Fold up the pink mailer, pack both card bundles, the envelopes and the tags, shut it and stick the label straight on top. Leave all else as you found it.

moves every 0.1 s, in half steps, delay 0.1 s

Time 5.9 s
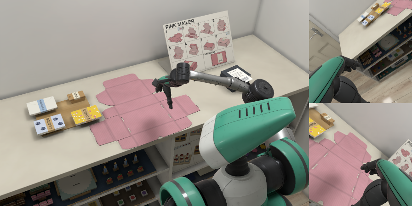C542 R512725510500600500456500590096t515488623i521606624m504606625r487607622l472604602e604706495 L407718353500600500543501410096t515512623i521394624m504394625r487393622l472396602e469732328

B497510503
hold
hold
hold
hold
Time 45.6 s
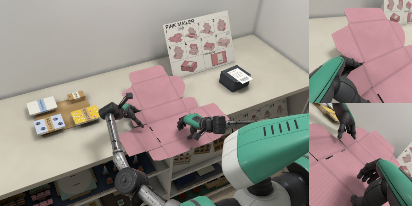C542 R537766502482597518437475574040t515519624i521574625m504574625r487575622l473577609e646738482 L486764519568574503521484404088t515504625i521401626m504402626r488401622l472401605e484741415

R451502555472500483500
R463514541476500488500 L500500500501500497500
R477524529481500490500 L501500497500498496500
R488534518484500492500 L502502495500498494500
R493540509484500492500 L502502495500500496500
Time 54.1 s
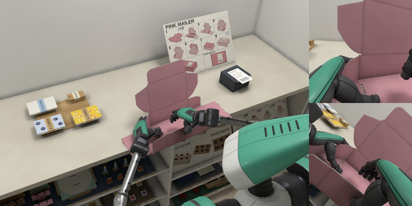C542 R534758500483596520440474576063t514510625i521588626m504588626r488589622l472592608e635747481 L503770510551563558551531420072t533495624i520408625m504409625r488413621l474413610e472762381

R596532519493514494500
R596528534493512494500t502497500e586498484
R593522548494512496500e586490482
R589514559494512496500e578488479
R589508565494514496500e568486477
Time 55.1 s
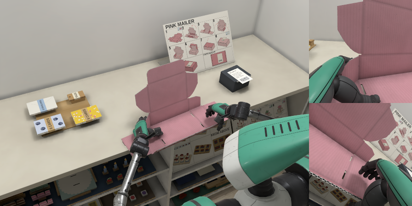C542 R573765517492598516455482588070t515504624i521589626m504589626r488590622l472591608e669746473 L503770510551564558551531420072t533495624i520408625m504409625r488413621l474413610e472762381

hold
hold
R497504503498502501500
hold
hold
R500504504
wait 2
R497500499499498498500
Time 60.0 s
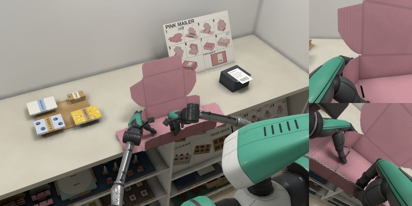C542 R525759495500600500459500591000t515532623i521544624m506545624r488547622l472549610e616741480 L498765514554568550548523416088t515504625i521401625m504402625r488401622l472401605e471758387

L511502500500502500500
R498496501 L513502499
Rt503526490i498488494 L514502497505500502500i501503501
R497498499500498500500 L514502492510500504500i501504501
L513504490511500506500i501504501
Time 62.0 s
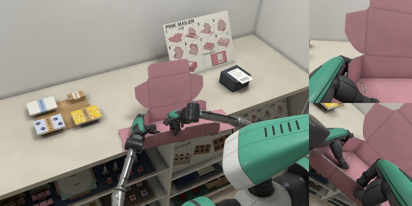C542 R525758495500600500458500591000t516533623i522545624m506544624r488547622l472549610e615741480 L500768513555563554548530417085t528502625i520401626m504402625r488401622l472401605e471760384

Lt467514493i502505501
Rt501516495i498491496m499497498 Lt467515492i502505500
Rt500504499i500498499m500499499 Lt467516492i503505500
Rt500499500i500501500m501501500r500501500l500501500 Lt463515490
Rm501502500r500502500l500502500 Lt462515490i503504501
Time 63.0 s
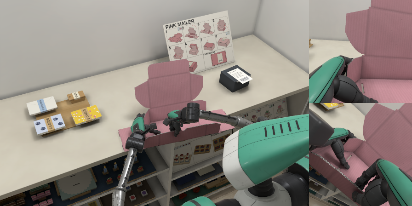C542 R525758495500600500458500591012t516525623i522550625m506552624r488555621l472555609e615741480 L501768513555563554549528418085t526502625i520402625m504402625r488401622l472401605e472760384

Rt498485500i499518500r500517500l500514500 Lt463514489
Rt499489500i499511500m498512500l501508499 Lt463513490
Rt499494500l501505499 Lt464512490i503503501
R499494503t499499500 Lt464511491
R501472502t499502500 Lt465510491
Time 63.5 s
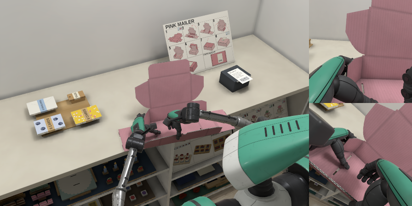C542 R525758495500600500458500591053t515506624i521574625m504574625r487575622l472575609e615741480 L501768513555563554549528418086t525502625i521402625m504402625r488401622l472401605e472760385

R504456509499498503500t499504500l500501500 Lt464509491
R504462535500494506500t500505501 Lt465509491
R503490559499490509500t500506501 Lt468510492
R506528569499488509500t501505501 Lt469511493
R513558564499488507500t501505500 Lt470511493
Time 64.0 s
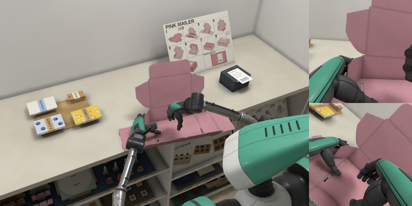C542 R526752502495600500453498588048t514511625i521574625m504574625r488575622l472577609e617738480 L501768513555563554549528418085t526502625i521401625m504402625r488401622l472401605e472760384

R514572550495490504500t500505500e540532503 Lt471511493
R511570537489492500500t500505500 Lt471512493
R503562523486496497500t500504500 Lt472512494
R497552514483500496500t500503500 L503538503502504510500t473512494
R495544509483502496500 L499532503497510510500t474512494
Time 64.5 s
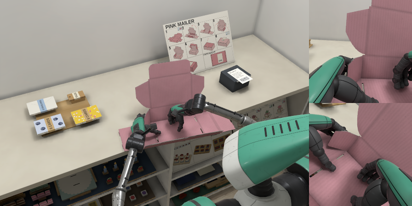C542 R528768512495600492447504585041t515518625i521574625m504575625r488575622l472577609e624746481 L501768513555563554549529417085t527502625i522402626m504402625r488401622l472401605e472760384

R498536505487500495500 L492522501494518507500t474512494i501504500
R501536502491500495500 L481508501491524506500t475512495
Ri500502501m500504503 L474496504488530503500t478511495i502506501
L472488511485532500500t482508496e505474539
R502536499i500503501m500505503r500502501 L473486518482530499500t491503498i501504501
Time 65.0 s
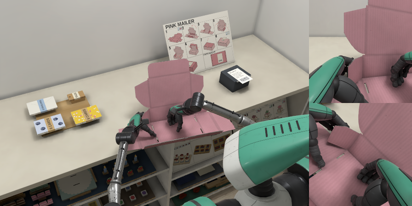C542 R528769513495599488448508585038t515519625i521572625m504571623r488573621l472577609e622746480 L497767513564568537533519408096t513513621i522403625m504402625r488401622l472401605e471755388

Ri500504501m500506504 L476486525477526496500t497498500i500503501
R502536499491500495500i500505501m500508504r500503501 L480490530474524495500t505492503i500501500
Ri500506501r500504501 L483496528472522496500t506491504i499500500
Rm500509504 L485500528473518498500
Ri500507501m500510504 L490502519482512499500i500498500
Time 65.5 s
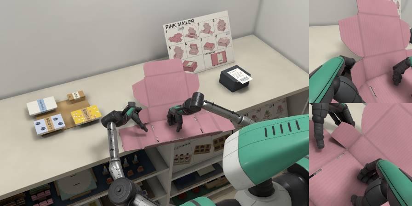C542 R528769513495599487448508585037t515519625i521572625m504571624r488573621l472577609e622746480 L492764517572569506512497401088t512507624i522405626m504402625r488401622l472401605e479746408

Rm500511505r500504501 Lt502499501i500498500
Ri501507501r500505501 Li500498500
Ri501508501m500512505
Rm500512505 Lt501499500i500499500
Rm500513505
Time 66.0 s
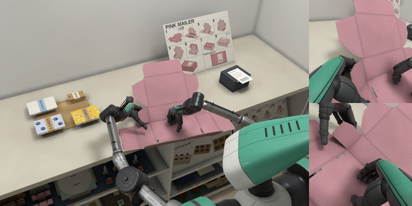C542 R528769513495599487448508585038t515519625i521573625m504572624r488574621l472577609e622746480 L492764518572569500508492401088t515505625i521402626m504402625r488401622l472401605e484741416

Ri500508501m499514505 L496508506
Rr499504501 L496510506
Rm499515506r499504501
Ri500508502
Ri501508501m500516506
hold
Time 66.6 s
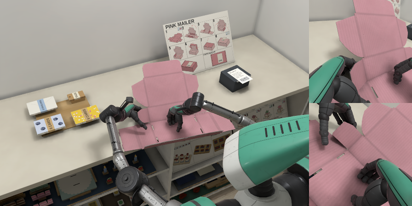C542 R528769513495599488448508585039t515519625i521575626m504572625r487577622l472577609e622746480 L492764518572569500508492401088t515504625i521401626m504402625r488401622l472401605e484741416

Rm500517505 L499506507
L502506510496502502500
Ri500505500m500518505r500501500 L508504510495504504500
Ri500504500 L514502503500502500500
Rm500519505r501500500 L513500490509498494500i499501499
Ri500503500 L515498483510498494500i500501499
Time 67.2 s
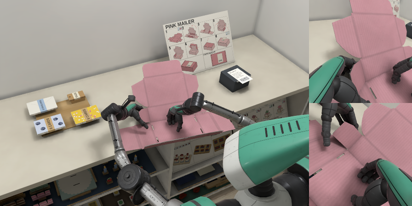C542 R528769513495599488448508585040t515519625i521577626m504572625r487577622l472577609e622746480 L493764519571570499507491401088t515504625i521401626m504402625r488401622l472401605e485740416

Ri500502501 L521498483507500497500i501502500
Rm501520505r500499500 L525502488506500500500i502503501
Ri500501501m501521505 L525506492508500499500
Ri500501500 L522510495513492501500i502505502
Rm501522505r500499500 L518514497517484504500e473520449
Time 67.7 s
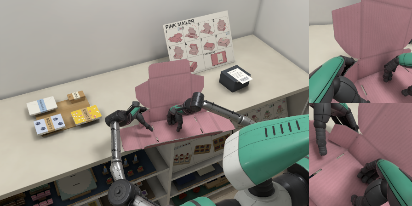C542 R528769513495599488448508585040t515519625i521577626m504572625r488576622l472577609e622746480 L499763514572569506509499400089t515504625i520399624m504402625r488401622l472401605e478747406

Ri499500500 L516516496519478505500i502505502
L513518495519474505500i502505501
Ri499499500m500523505 L514518497520474507500i502506501
Ri499498500 L514518497519476505500
Rm501524505 L511514500512486504500
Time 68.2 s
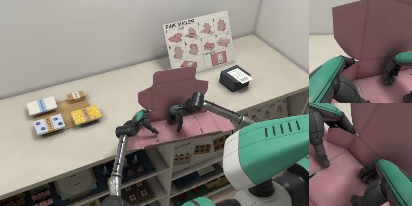C542 R528769513495599488448508585040t515519625i521577626m504572625r488575622l472577609e622746480 L502765513565569533529518406088t515504625i522402625m504402625r488401622l472401605e471752392

Rm501525504 Li500504501
Ri499497500
Ri499496499m501525504 Li500506501
Rr499501499 L502510504500502500500
Ri500495499m501526504 L505510502505500502500
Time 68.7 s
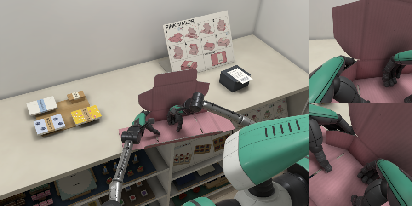C542 R528769513495599488448508585040t515519625i521576625m504572624r488574622l472577609e622746480 L503765513561567541535524409088t515504625i521401625m504402625r488401622l472401605e470752388

Ri500497500r499502500 L509512501510500503500
L509516501510502504500i501507502
Ri500501501r499503500 L509522501508502503500
Rr499503500 L507534501505502502500i502510503
Ri501502500 L506544504t497501499i503512503
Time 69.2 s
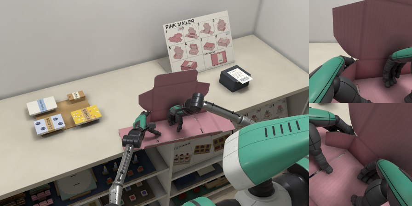C542 R528769512496599488448508585039t515519625i521572625m504573624r488573621l472577609e622746480 L504766512561565546535531411090t519504625i520397624m504402625r488401622l472401605e470754386

R501532502495502498500r499504500 L507552506t494501499i502514504
R501522502499504498500i501502500 L507554506t491502499i501515504
R504506500506510500500r500501500 L509552505t488502499i501516504
R512490502516514502500t500497500i500503500m501526503r501501500l500503500 Lt487503499i501516503
R525484507523516504500t500492500i499508500m501526499r501506500l500508500 Lt481503499i500516503
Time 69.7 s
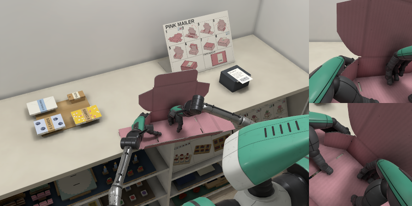C542 R528768512495600494453503588047t515519625i522575625m505588628r487577621l472577609e623746480 L503768512562563546535530411088t528503624i522399625m504402625r488401622l472401605e470755386

R535478512528518506500t500486500i499513500m500523495r500512500l501510500 Lt478504500
R547484515529518508500i500512500r500511500l501508500 Lt476503500i499513502
R557494522531520507500i500507500m499512496e557502503 Lt473503499
R563500528531520507500m498506497e560502499 Lt471503498
R561504527528518506500m498501498l500502500e555506497 Lt469503497
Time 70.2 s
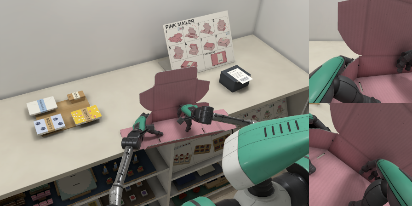C542 R540765515491597522467476591078t515505625i521589625m507607626r487589621l473589609e634747481 L504769513562563546535530411088t531504624i521402626m504402625r488401622l472401605e470756386

R540504518519512503500m497498499 Lt467502497i501513501
Rm497495500l499502499 Lt466502496
Rm497492500
Rm498491500 Lt465502496i501509501
Rm499492499 Lt464502496
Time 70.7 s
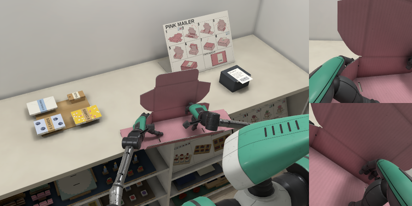C542 R546764518490594534474465590074t515505625i521589625m503597625r487590621l473588609e641748481 L504768513563563546536529411086t529505624i520406625m504402625r488401622l472401605e470755386

R512502502495500498500m500494500 Lt463502496i501507502
R549494497485500495500m501496501 Li502506501
R586488493478498494500m501498501 Lt465503495i502505501
R602488495478498494500 Lt464503495
R604492496481498495500e592480477 Lt464504495i502504502
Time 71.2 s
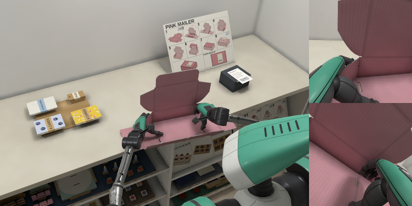C542 R559763517493597524473475593070t515505625i521589625m504590625r487590621l473588609e649747480 L504768513563563546536529411086t528504624i521405626m504402625r488401622l472401605e470755386

R605496498483500494500e594478470 Lt465504495
R601498493483500494500e588478466 Li502505501
R589504479481500495500
R575508461480500493500 L503542503503502512500t465504495i501505501
R558512440480500493500 Lt466505495
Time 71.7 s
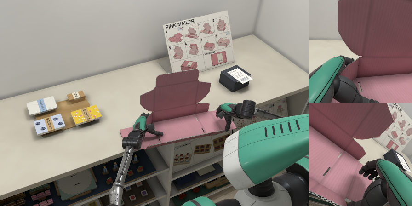C542 R585762512497600508472491595070t515505625i521589625m504590625r487590621l473588609e672742472 L504768513563563546536528411087t528505624i521403626m504402625r488401622l472401605e470755386

R542518429480500493500
R529530439483500494500 Lt463505494
R515542457487500495500 Lt466505495i502504500
R504548479492500497500
R499544498495500498500
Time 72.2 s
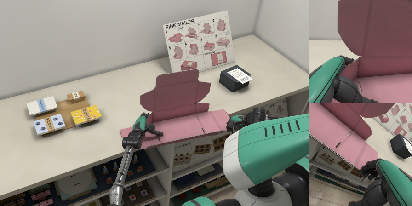C542 R594769497502600495471505596070t515505625i521589625m504590625r487590621l473588609e682740465 L504768513563563546536528411087t527505624i521404626m504402625r488401622l472401605e470755386

R496528512 Li502502501
R495512524498498501500 L502542504505498511500
R493508531498494501500 L500544504505496511500
R494506537498492501500m500504500 L499546507502494510500t466505495
R495506541497490499500m501506500 L497546508502492510500i500504501
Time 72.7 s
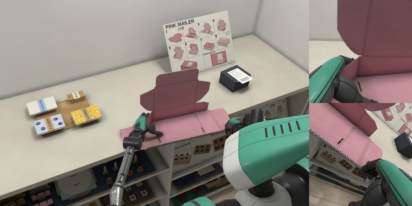C542 R593773500502600494469506595068t515505625i521589625m503585625r487590621l473588609e682742465 L504768513561563548538529412088t527505624i522402625m504402625r488401622l472401605e470755386

R495506541497488499500m501507500 L496546510502490510500
R493508542500488500500m501508500e495496504 L496546510502490510500t466503495e506516498
R492506540500490500500m501509500 L496546510502490510500
R495504530498492501500 L497546510503492512500
R496496517498494501500m501509501 L499546509503494512500t467500496i501503500
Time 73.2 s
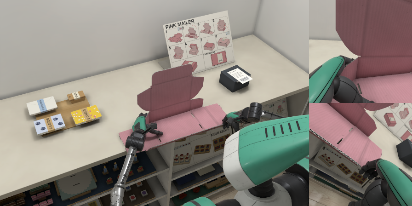C542 R592773509503600495461506592068t515505625i521589625m504587625r487590621l473588609e681742466 L503768513557563552546528416092t527509623i521403626m504402625r488401622l472401605e470756386

R495480504503496503500 L500546506t467498496i501502500
R489466500511498506500m501506500 L502544506
R476464505518500508500m500498500 Lt466497496
R460472518521500509500m499495500 L500544506t467496497
R447488528518500508500m499495500 Lt467496497i502501501
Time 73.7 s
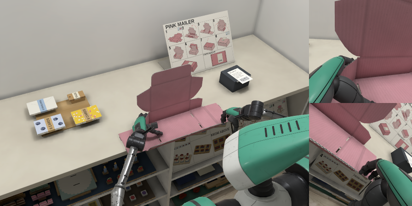C542 R589765510498600505459495591072t515505625i521589625m505594626r487590621l473588609e681741466 L503768513557564552547527416091t526508623i520403625m504402625r488401622l472401605e470756385

R439502531514500507500
R439508531511500506500 Lt467496497
R448510526508500503500 Lt467495497
R470506517 Li501503500
hold
